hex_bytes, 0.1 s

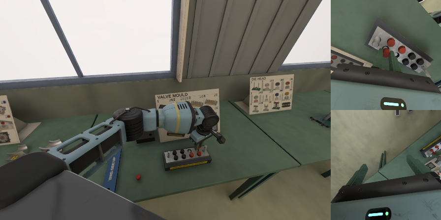R 466 197 48, 0 100 0, -94 0 34, 110. L 173 510 342, -1 100 -1, -86 -1 -51, 18. Base. Head 20 38. Camera 598, 0 61 79, 100 0 0

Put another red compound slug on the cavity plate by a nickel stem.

800800800800800800000800800800800800800FFF800800800800800
